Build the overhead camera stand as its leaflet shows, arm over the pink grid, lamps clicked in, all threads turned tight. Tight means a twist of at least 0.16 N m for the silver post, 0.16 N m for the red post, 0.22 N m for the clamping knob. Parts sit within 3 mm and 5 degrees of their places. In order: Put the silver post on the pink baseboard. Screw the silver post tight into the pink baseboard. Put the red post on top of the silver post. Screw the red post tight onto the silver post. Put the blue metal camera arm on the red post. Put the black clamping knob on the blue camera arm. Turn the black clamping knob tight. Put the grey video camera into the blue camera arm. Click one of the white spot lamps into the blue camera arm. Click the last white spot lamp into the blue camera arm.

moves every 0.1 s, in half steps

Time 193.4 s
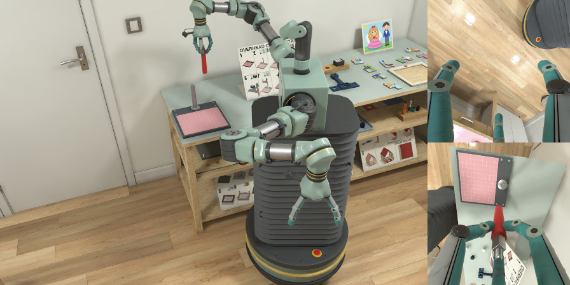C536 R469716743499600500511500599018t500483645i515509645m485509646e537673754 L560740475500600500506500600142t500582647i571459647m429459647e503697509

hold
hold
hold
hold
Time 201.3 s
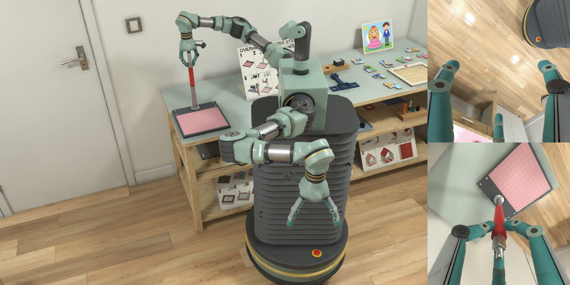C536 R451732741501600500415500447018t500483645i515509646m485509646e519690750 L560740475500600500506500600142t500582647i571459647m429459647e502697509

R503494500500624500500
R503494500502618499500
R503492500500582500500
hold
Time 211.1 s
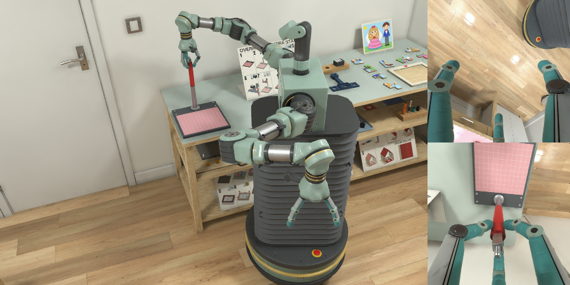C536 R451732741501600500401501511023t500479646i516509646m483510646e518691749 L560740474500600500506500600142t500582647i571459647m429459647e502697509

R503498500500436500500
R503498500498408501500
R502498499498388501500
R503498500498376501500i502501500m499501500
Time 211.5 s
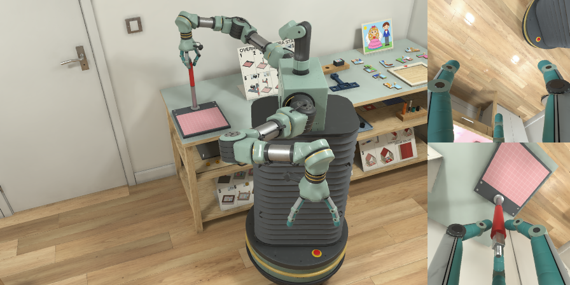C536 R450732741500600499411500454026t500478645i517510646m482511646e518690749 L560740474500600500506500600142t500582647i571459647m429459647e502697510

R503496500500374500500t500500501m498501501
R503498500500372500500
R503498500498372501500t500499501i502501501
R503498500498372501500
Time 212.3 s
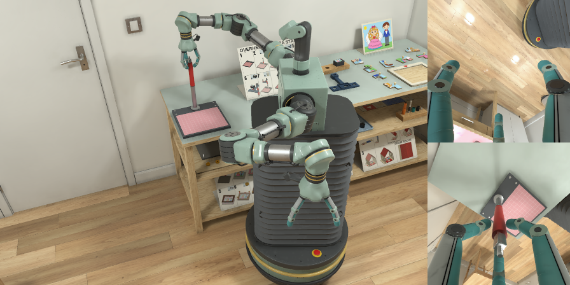C536 R450732741501600500551499414031t500476646i520512646m479512647e519685748 L560740474500600500506500600142t500582647i571459647m429459647e502697510

R503498500498372501500
R503498500498372501500
R503498500498372501500
R503496500498372501500
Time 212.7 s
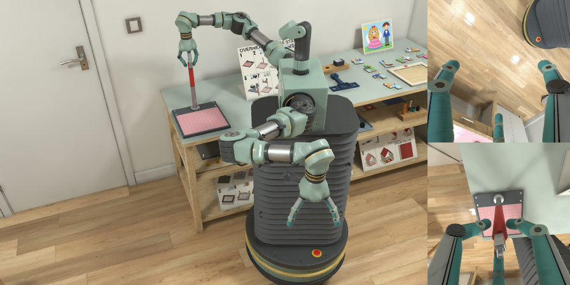C536 R450732741501600500597499478031t500476646i520512646m479512647e520683748 L560740474500600500506500600142t500582647i571459647m429459647e502697510

R503496500498372501500
R503498500498372501500
R503498500498372501500
R503498500500372500500
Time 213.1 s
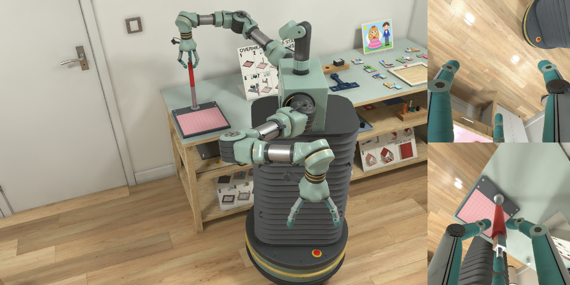C536 R451732741501600499583500555031t500476646i520512646m479512647e520681747 L560740474500600500506500600142t500582647i571459647m429459647e502697510

R503498500501372502500
R503498500498372501500
R503496500498372501500
R501496502498372501500
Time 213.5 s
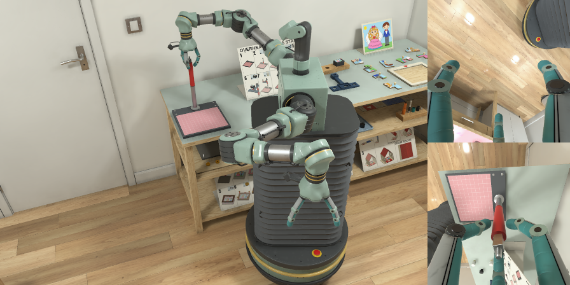C536 R451731741500600500517500599031t500476646i520512646m479512647e521680747 L560740474500600500506500600142t500582647i571459647m429459647e502697510

R503498500500372500500
R503498500500372500500
R503498500500380500500
R501498502498416501500
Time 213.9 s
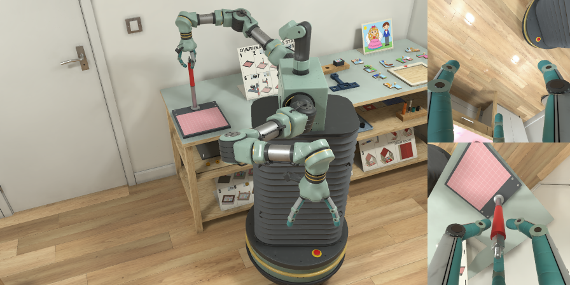C536 R450732741500600500443500582031t500476646i520512646m479512647e521678746 L560740474500600500506500600142t500582647i571459647m429459647e502697510

hold
hold
hold
R503498500500502500500t500503500i497498500m504498500
R504496499500504500500t500504500i496497500
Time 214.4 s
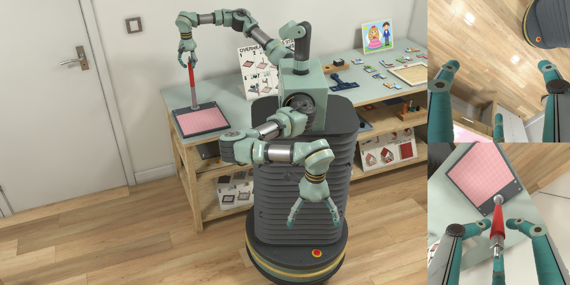C536 R450732741500600500435500576031t500476646i520512647m480512647e521678746 L560740474500600500506500600142t500582647i571459647m429459647e502697510

R504496499500512500500m504498500
R503496500500520500500t500504501i496497500m504497500
R503498500500540500500t500504501i496498500m504497500
R503498500500562500500t500502500i495498500m500499500
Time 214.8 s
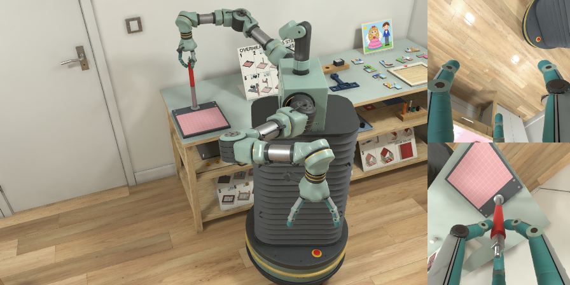C536 R451731741500600500445500584022t500480647i516509647m483510647e521678746 L560740474500600500506500600142t500582647i571459647m429459647e502697510

R504500502500590500500t500505497i493497496m507495496
R502500503500612500500t500514493i482490489m518488489
R504500502502624499500t500517490i478488485m523486485
R504498502502628499500t500518491i478488486
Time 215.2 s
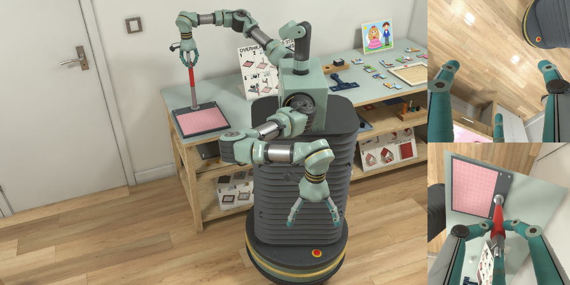C536 R451732741500600500507500600019t500482646i515508646m485509646e521679747 L560740474500600500506500600142t500582647i571459647m429459647e502697510

R504498499502628499500t500520489i475487483m524485483
R504496499501628502500t500522488i473486481m526483481
R504496499501628502500t500523487i472485479m527482479
R504496499500628500500
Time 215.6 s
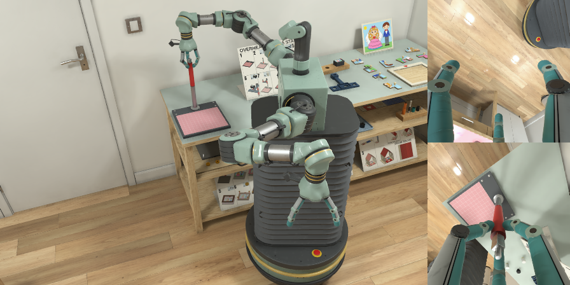C536 R451732741500600500577500564018t500482646i514508646m485510646e521681748 L559740474500600500506500600142t500582647i571459647m429459647e502697509

R504496499500628500500m527482480
R504496499500628500500
R504496499500628500500
R504496499500628500500
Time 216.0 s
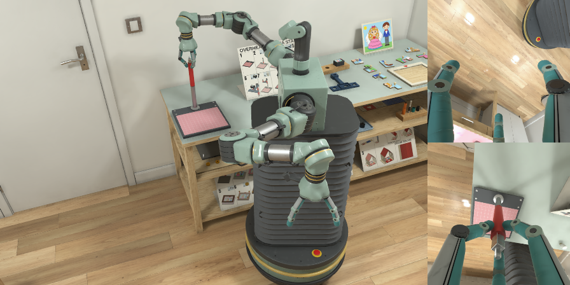C536 R451732741500600500599500488018t500482646i514508646m485510646e521683749 L560740474500600500506500600142t500582647i571459647m429459647e502697509

R503496498502628499500
R503496498502628499500
R503496498502628499500
R502496499500628500500
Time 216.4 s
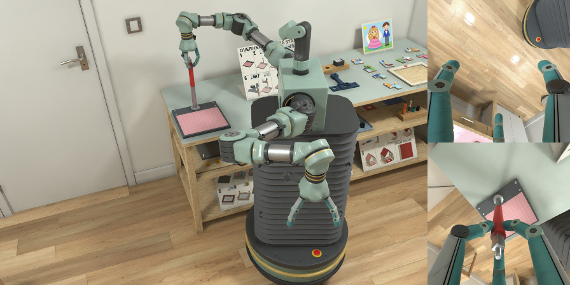C536 R451732741500600500560500420018t500482646i514508646m485509646e520684749 L560740475500600500506500600142t500582647i571459647m429459647e502697509

R502496499500628500500
R502496499500630500500
R502496499500630500500
R502496499500628500500
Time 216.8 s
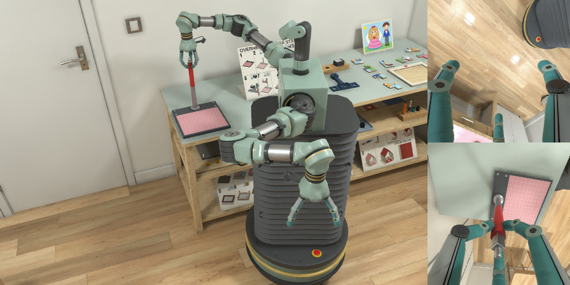C536 R451732740500600500482500402018t500482646i514508646m485509646e520687749 L560740475500600500506500600142t500582647i571459647m429459647e502697509

R502496499500628500500
R502496499500628500500
R502496499500628500500m526481480
R500496500500628500500
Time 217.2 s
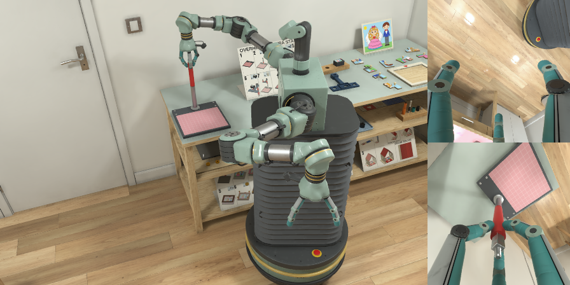C536 R451732740500600500416500445018t500482646i514508646m485509646e519689750 L560740475500600500506500600142t500582647i571459647m429459647e502697509

R501496502500628500500
R501496502500620500500
R503496500500582500500
R503496500500540500500
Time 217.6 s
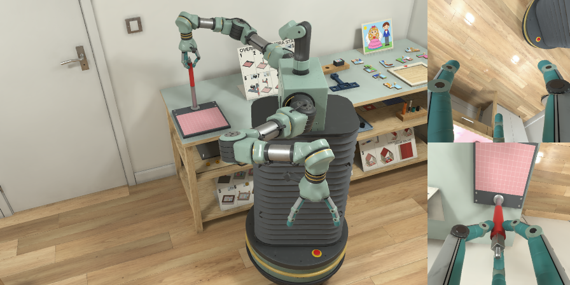C536 R451732741500600500401500515018t500482646i514508646m485509646e518692750 L560740474500600500506500600142t500582647i571459647m429459647e502697509

Rt500520489i475487483m524483483
Rt500516492i480490488m518485488
hold
hold
